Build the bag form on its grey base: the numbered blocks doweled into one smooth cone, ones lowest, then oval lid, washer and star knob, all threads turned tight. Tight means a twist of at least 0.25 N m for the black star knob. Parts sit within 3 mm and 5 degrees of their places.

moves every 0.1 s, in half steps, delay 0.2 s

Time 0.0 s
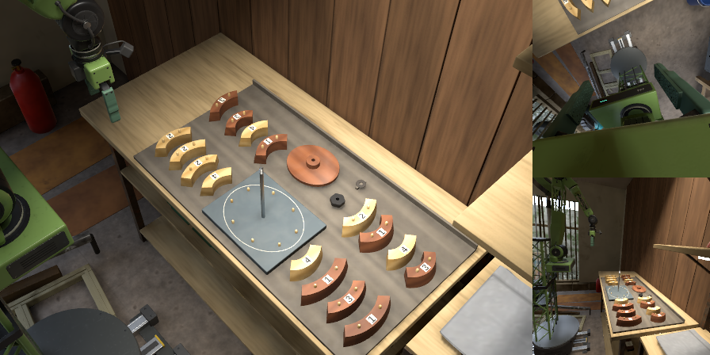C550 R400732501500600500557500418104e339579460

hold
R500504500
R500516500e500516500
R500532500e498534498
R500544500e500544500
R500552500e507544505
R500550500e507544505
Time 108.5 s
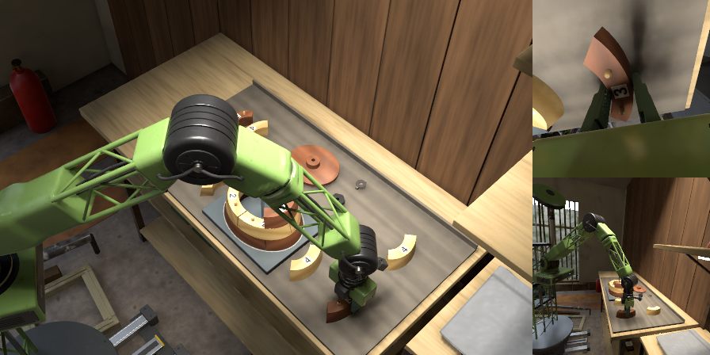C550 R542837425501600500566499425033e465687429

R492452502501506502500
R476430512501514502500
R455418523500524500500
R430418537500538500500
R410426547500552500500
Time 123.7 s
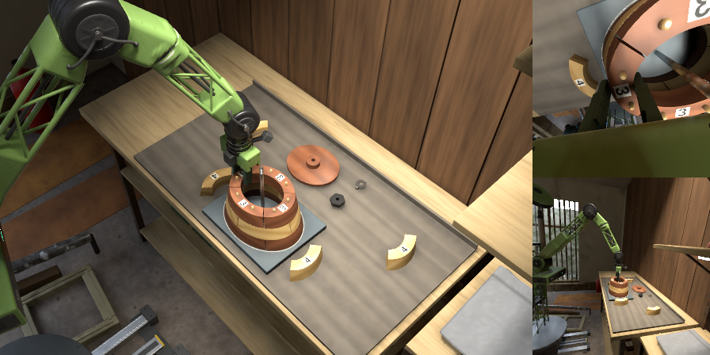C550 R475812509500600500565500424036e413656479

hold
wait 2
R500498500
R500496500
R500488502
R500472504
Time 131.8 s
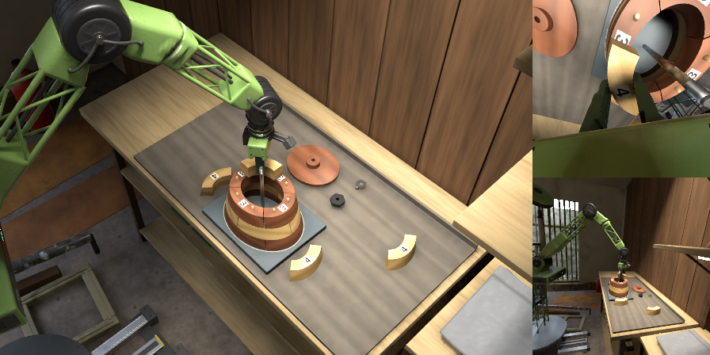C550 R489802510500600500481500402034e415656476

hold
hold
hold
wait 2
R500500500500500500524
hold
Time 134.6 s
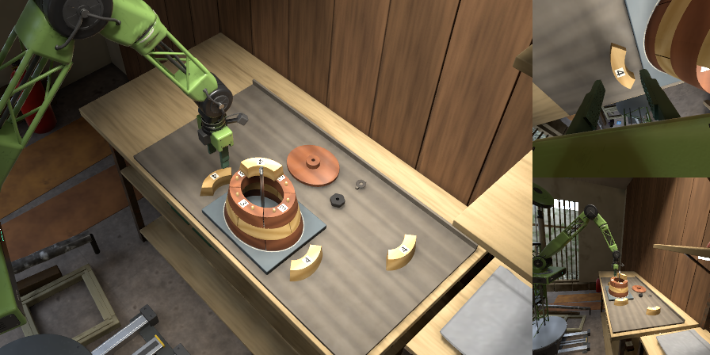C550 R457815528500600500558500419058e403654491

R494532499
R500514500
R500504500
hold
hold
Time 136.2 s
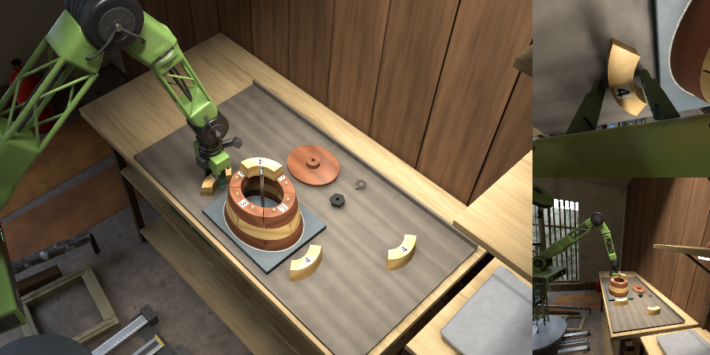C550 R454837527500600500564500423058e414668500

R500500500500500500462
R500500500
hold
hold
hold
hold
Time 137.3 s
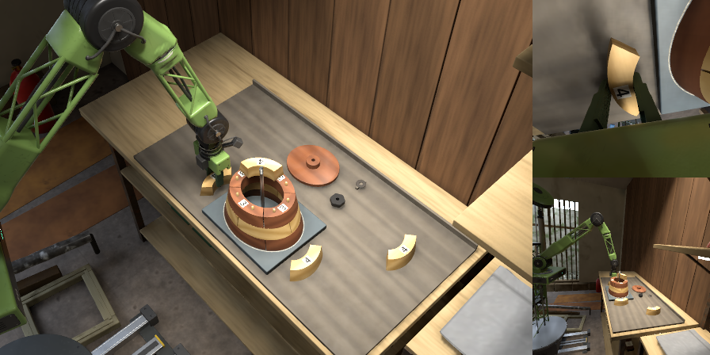C550 R454836527500600500564500423034e414668500

R485432473500472500500
R479416456500456500500
R484410441500440500500
R488414431498432500500
R502422429498430500500
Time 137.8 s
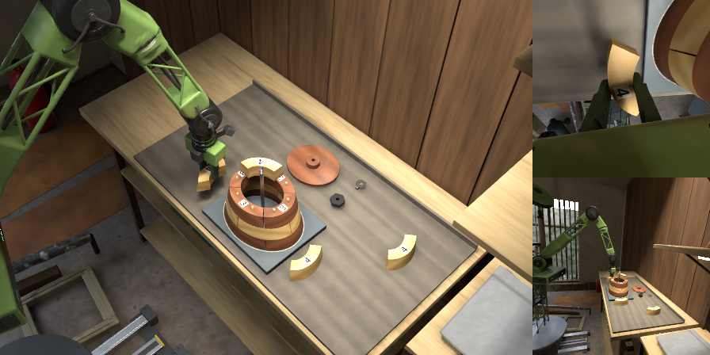C550 R450820520500600501581500442034e406656492

R517430432498430500500
R529434434500432500500
R540446439500432500500
R546458443500432500500
R552470446498430500500
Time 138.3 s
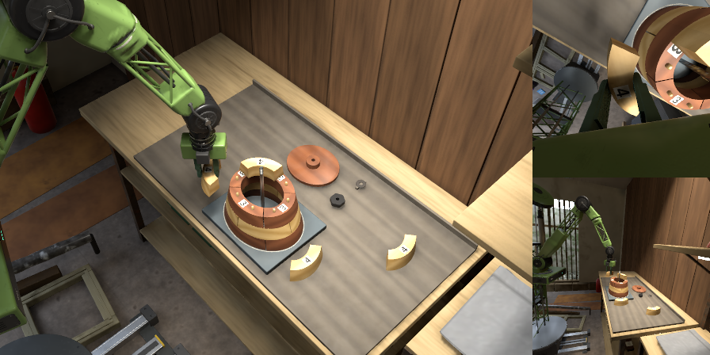C550 R454800502500600501600500503034e397641474

R559478449498430500500
R561486453500428498500
R565494455500428500500
R565494455500430500500
R566500459500430498500
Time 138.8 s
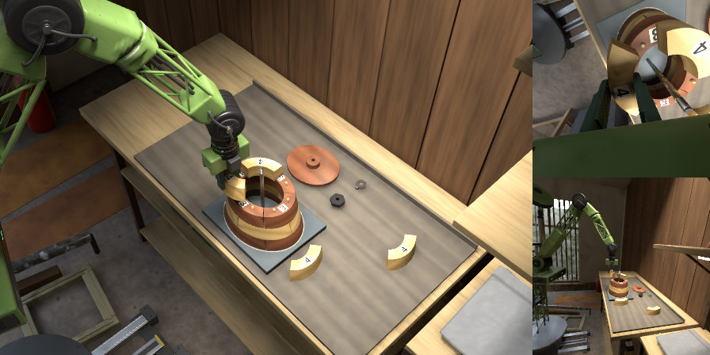C550 R470794488500600500577500564034e400640463

R562506459500432498500
R558510461500436500500
R543516473500454500500
R527520485500472498500
R510514495500486498500
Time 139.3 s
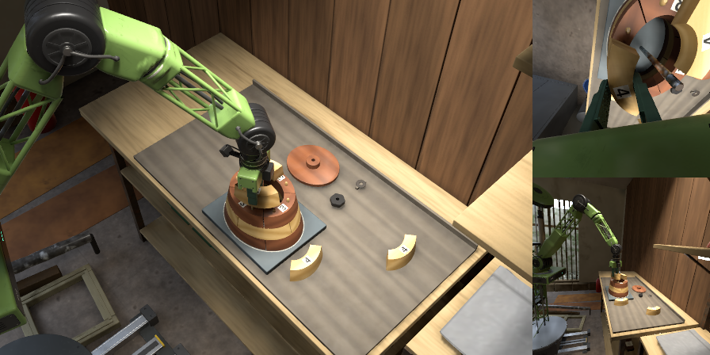C550 R486795477499600500526500597034e410646457

R504510498
hold
hold
hold
hold
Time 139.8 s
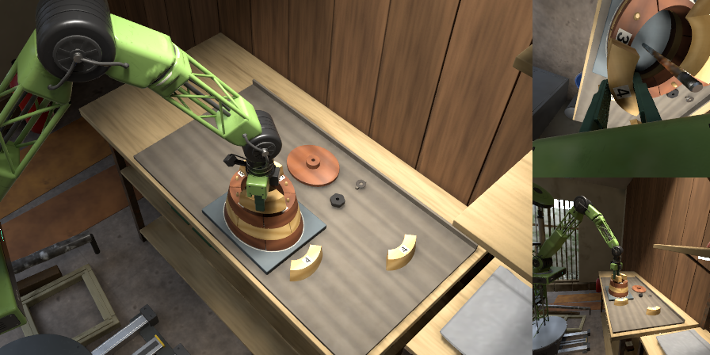C550 R489798476500600500518500598034e414649456

R498502502
R498504502
R500506502
R500508502
R500510502
R500512500
R500512500
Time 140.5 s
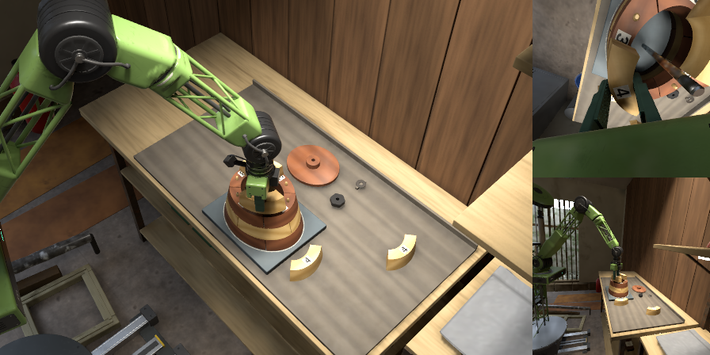C550 R489799477500600500518500598034e414649456

R500510500
R500510500
R500510500
R500510500
R500512500
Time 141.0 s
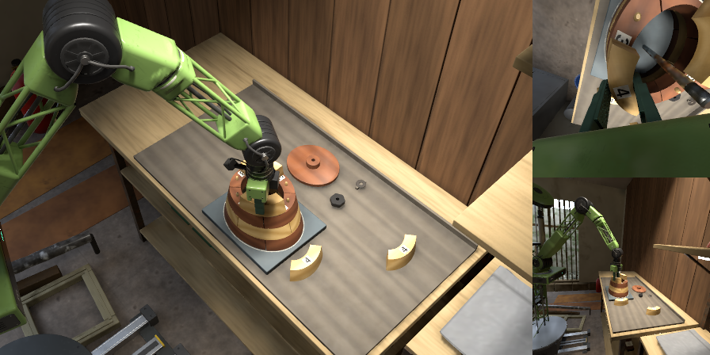C550 R489802477500600500518500598034e416651457

R500500500
hold
hold
hold
hold
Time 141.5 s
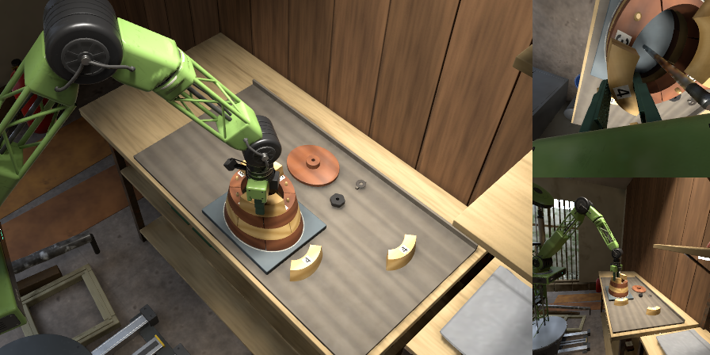C550 R489802477500600500518500598034e416651457

hold
R500500500500500500524
hold
hold
hold
hold
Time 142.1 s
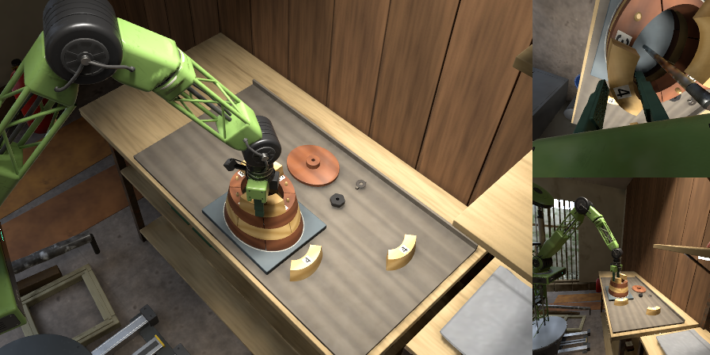C550 R488802477500600500518500598050e416651457

hold
R500498502
R500496502
R502488500500502500500
R508472497500506500500
R520456496500514500500
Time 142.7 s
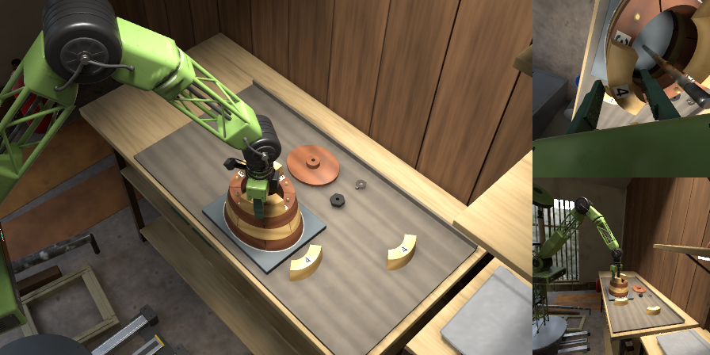C550 R489802477500600500518500598058e416651457

R543448491500530500500
R573454486500548500500
R601478481500568500500
R620504477500582500500
R630528476500588500500
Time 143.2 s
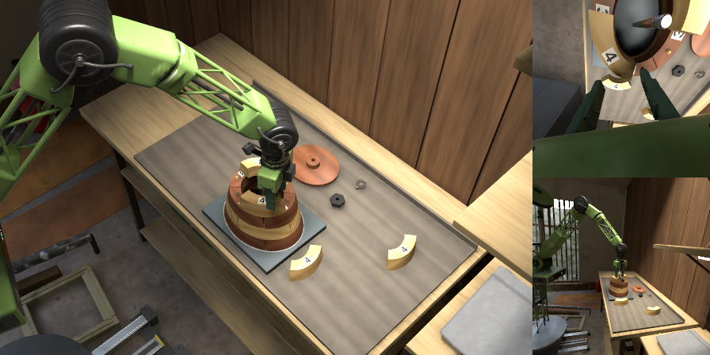C550 R501790475500600500545500589058e415650454

R630544476500588500500
R628550476500588500500
R626552476500586498500
R626552476500586498500
R626552476500584498500
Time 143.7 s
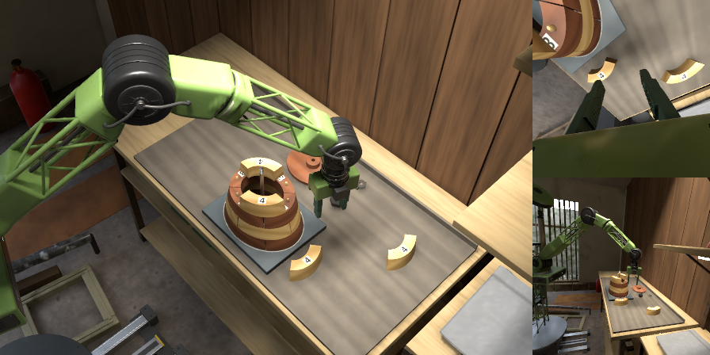C550 R535799469499600500596501528058e437671451

R618552479500580498500
R608548480500574498500
R599546481500568498500
R589550484500560498500
R577552488500552498500
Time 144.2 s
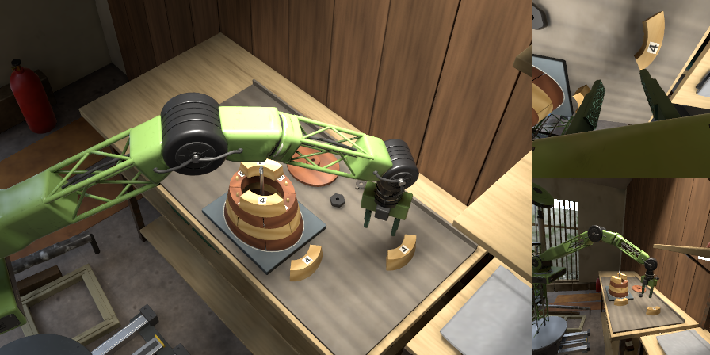C550 R566811463499600500590501456058e458703448

R557550490500538498500
R537546492500524498500
R518530496
R506516499
R500506500500500500500
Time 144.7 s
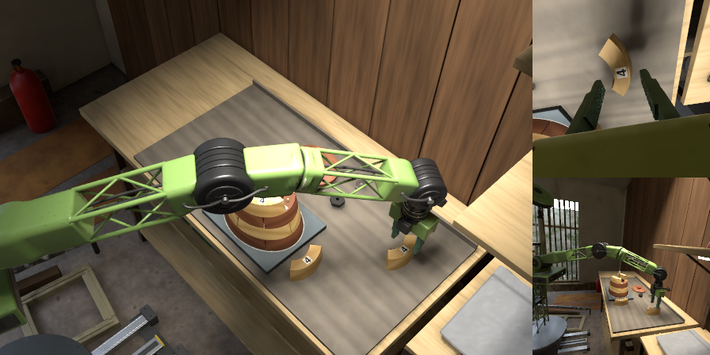C550 R582824460500600500568500427058e470733447

hold
hold
hold
R500514500
R500530500
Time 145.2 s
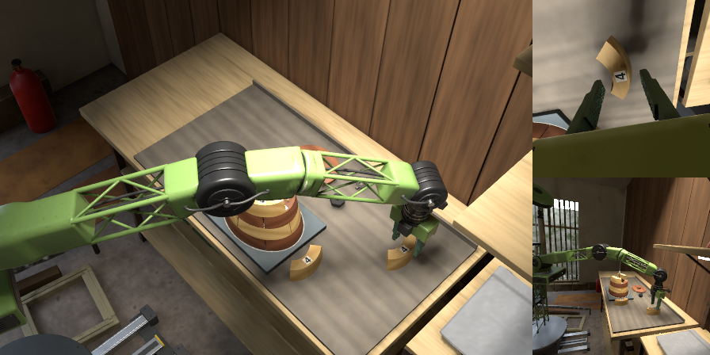C550 R582825460500600500568500427058e470736447

R500544500
R500544500502500498500
R500538500
R500524500
R500512502
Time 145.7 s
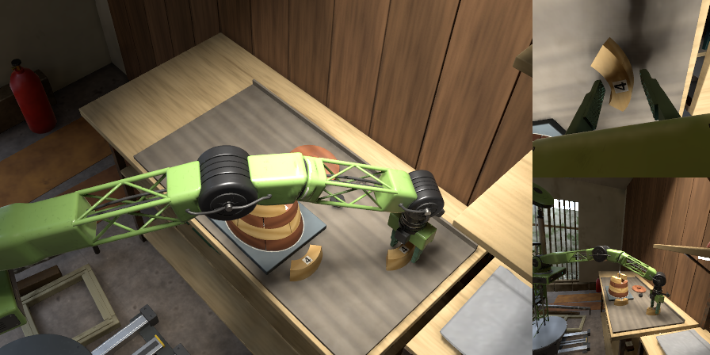C550 R582834460500600500568500427058e471739447

hold
hold
hold
R500500500500500500462
hold
hold
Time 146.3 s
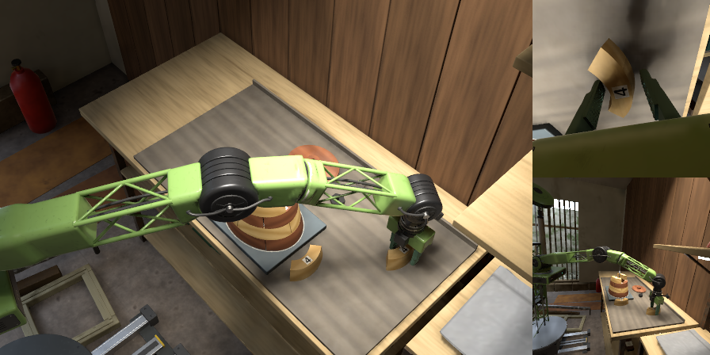C550 R582837460501600500568500427058e472740447

hold
hold
hold
hold
hold
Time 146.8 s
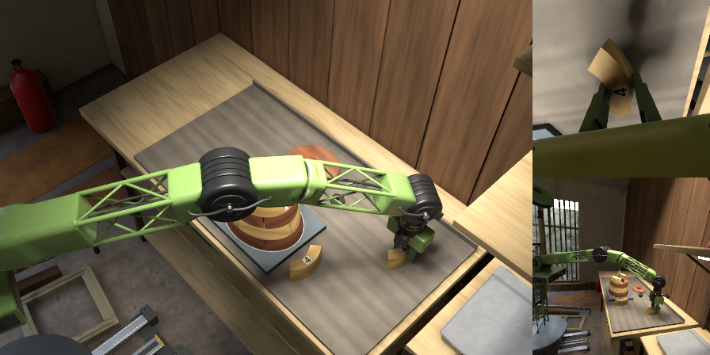C550 R582837460501600500568500427034e472740447

R500498500
R500496500
R498486500
R494474501
R481460508500494500500
R462452516500486500500
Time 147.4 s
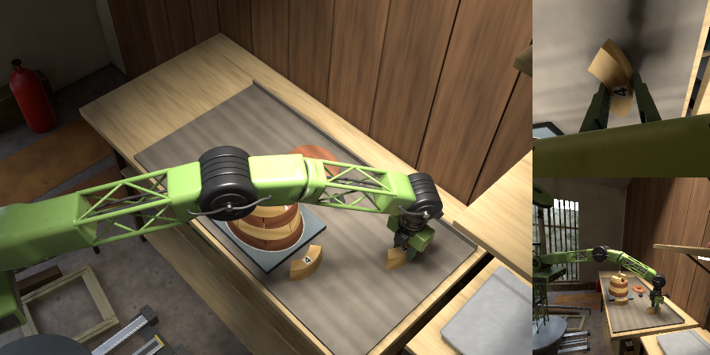C550 R582835461501600501568500427034e471739447

R441444527500480500500
R421444533498474500500
R410446538498470502500
R400444543500468502500
R394444546500466502500
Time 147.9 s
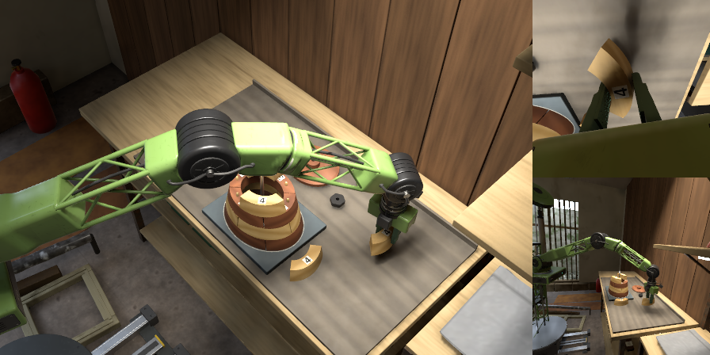C550 R567822467501600500580499439034e463715450

R390444546500464502500
R391444548500464502500
R392444546500464502500
R392444546500464500500
R392450546500464500500
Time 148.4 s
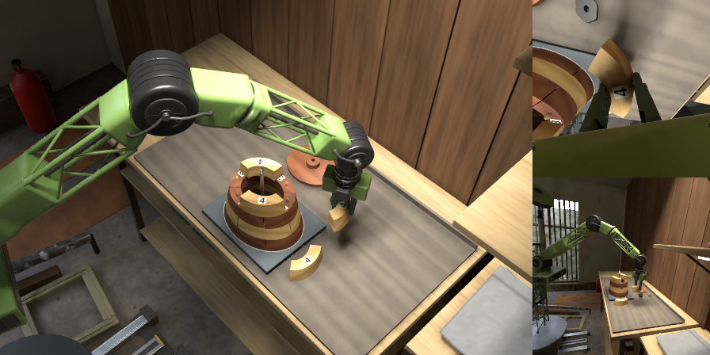C550 R538807478501600500595499468034e445683456

R396460545500464502500
R410474540498470502500
R431488530498476502500
R456500519500484502500
R477506511500492502500
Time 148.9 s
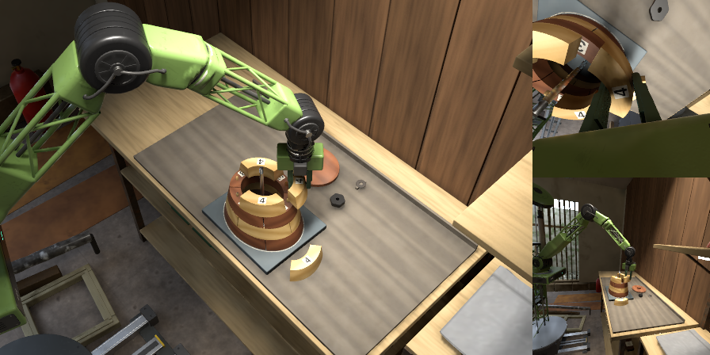C550 R511797489501600500600499498034e426662463

R490508505
hold
hold
R502500500
R498500500
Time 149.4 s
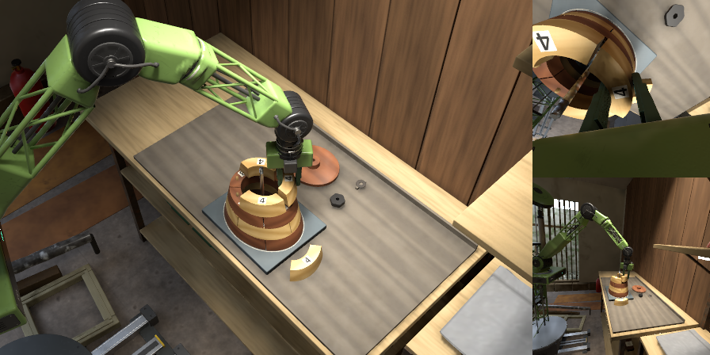C550 R507798491500600500600500504034e423659464

R494502501500498500500
R494504501
R496506500
R496508500
R498510500
R500512500
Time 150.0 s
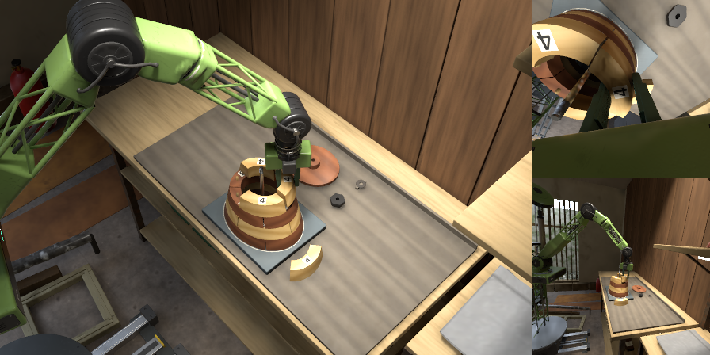C550 R506799491500600500600500505034e423659465

R500512500
R500510500
R500510500
R500512500
R500500500
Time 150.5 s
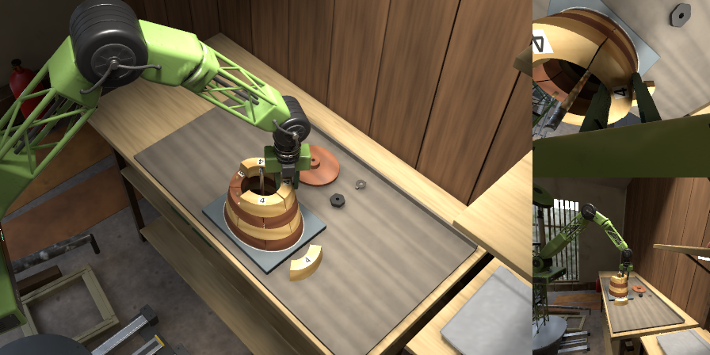C550 R505802491500600500600500505034e424661465

hold
hold
hold
hold
hold
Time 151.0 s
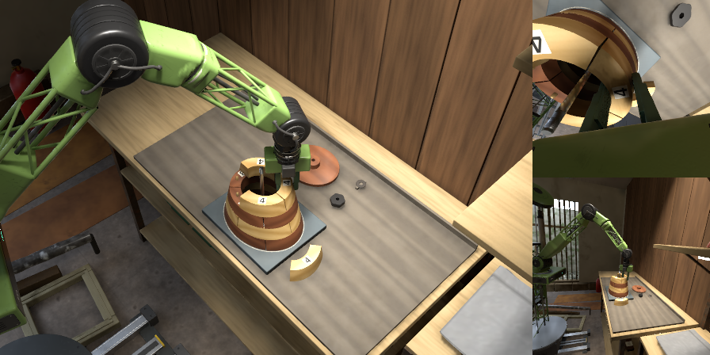C550 R505802491500600500600500505034e424661465

R500500500500500500524
hold
hold
R500498500
hold
R500496500
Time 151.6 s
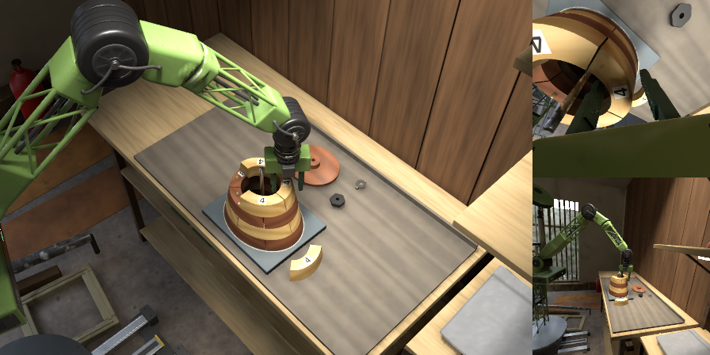C550 R505802491500600500600500505058e424661465

R500494500
R500480496500502500500
R503464490500506500500
R509452473500518500500
R517450452500532500500
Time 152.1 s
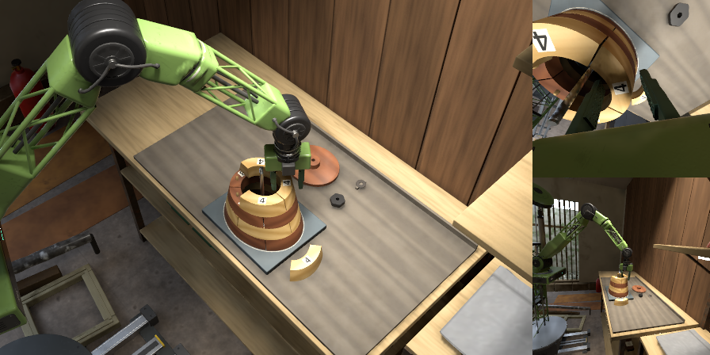C550 R505799491500600500600500504058e423660465

R524462425502548500500
R528482406500560500500
R532516404500564500500
R529546414500558500500
R524576427500548500500
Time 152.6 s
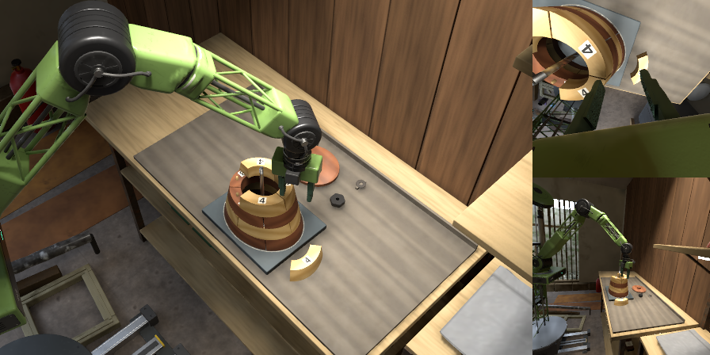C550 R511790473501600500593500464058e422655454

R520596442500540500500
R515604456500532500500
R512602464500524500500
R507584475500516500500
R504564485500508500500
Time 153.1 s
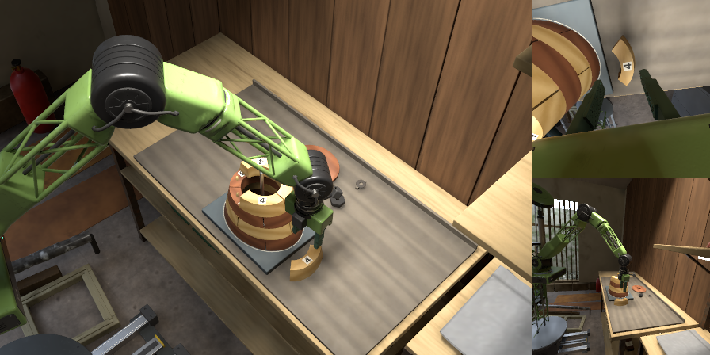C550 R517813456500600501572500431058e434667445

R501538494
R502518498
hold
hold
R500516500498502500500
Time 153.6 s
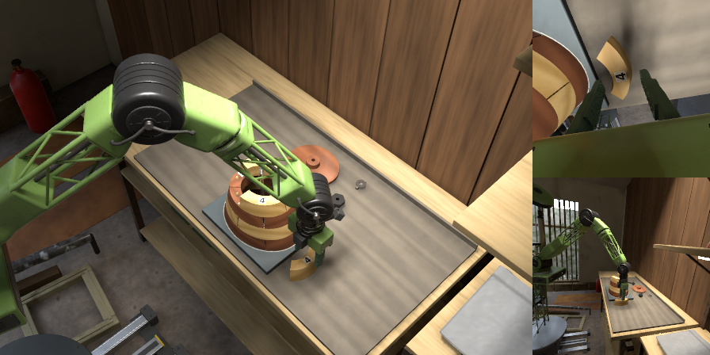C550 R518825454500600501568500427058e442676444

R500532500
R500544500
R500542500
R500536500
R500526500
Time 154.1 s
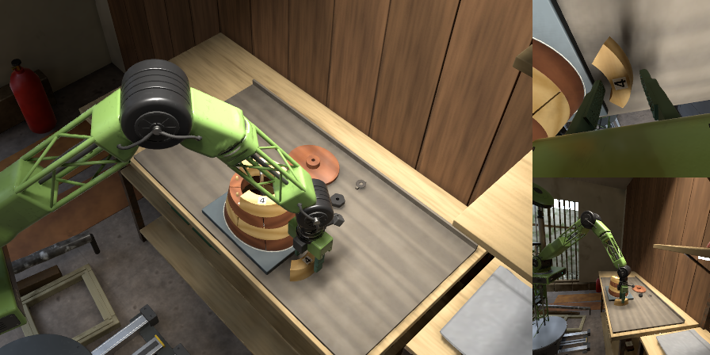C550 R518832454500600500567500426058e444679444

R500512500
hold
hold
R500500500500500500462
hold
hold
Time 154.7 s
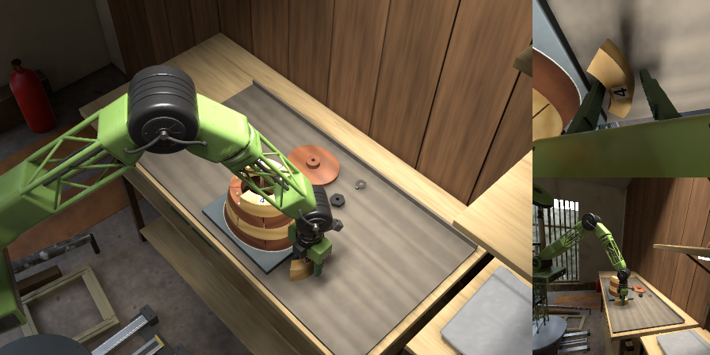C550 R518837454500600500567500426058e447683445

hold
hold
hold
R500498500
R500492500
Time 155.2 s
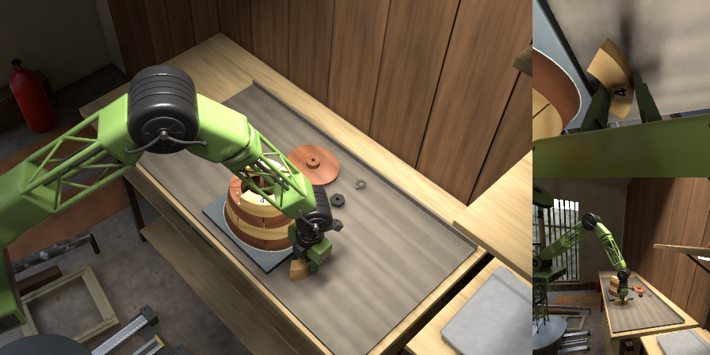C550 R518837454500600500567500426035e447683445

R500484500
R498460500500502500500
R492436499500506500500
R475412497500518500500
R459400494500532500500
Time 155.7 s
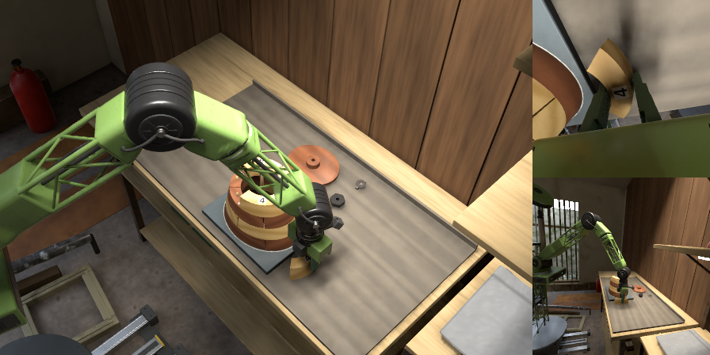C550 R518833454500600500567500426034e445680444

R433400493500552500500
R413408491500568500500
R403418496500576502500
R402424503500578502500
R407428514500578502500
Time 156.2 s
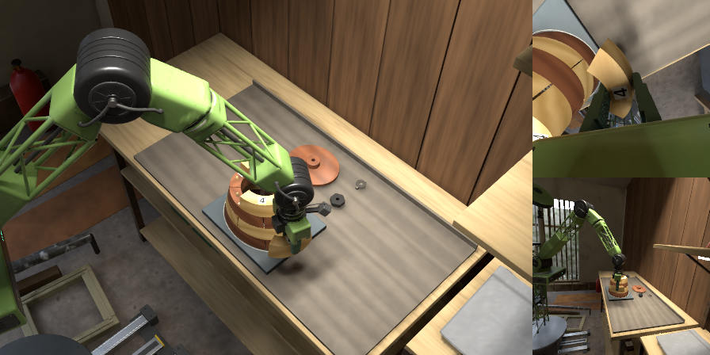C550 R504808452501600500535499406034e427658442

R412430528500576502500
R424436540500572502500
R440440555500572500500
R451446566500570500500
R466458576500570502500
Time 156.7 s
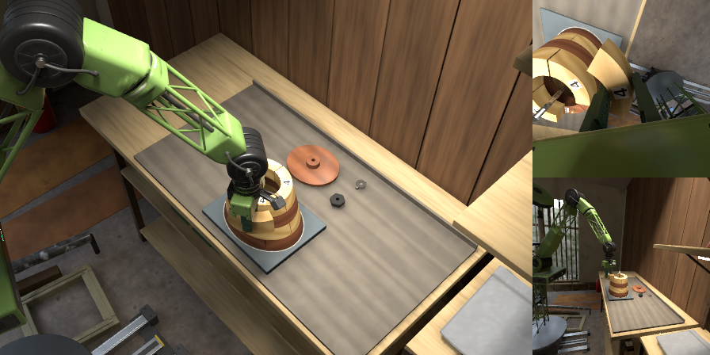C550 R480789457501600500465500406034e404639444

R479470581502568502500
R487484584502568500500
R491498585500568500500
R497516585500568500500
R502544574500560500500
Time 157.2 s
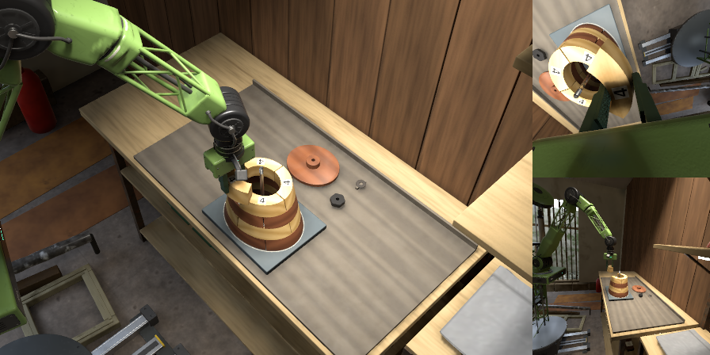C550 R471778477500600500415500447034e393633453

R503564560502550500500
R504574540502532500500
R502570520500516500500
R501548506
R500526502
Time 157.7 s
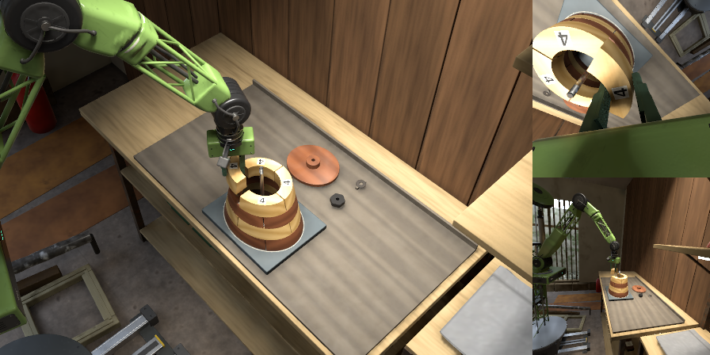C550 R471791495500600500400500494034e400641466

hold
R498502500
hold
hold
hold
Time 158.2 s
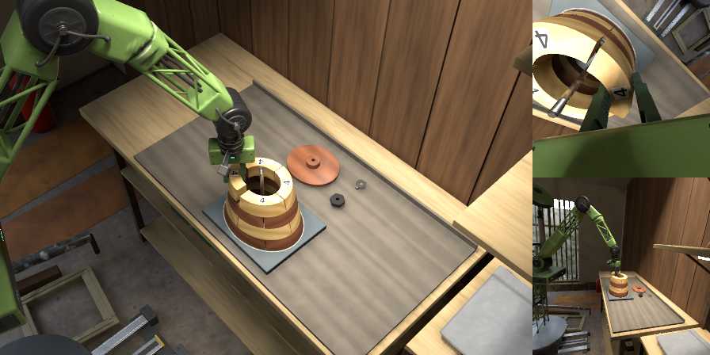C550 R471798496500600499400500496034e404645468

R504500500
R508502499
R508506499
R506508499
R504508500502500498500
R502510500
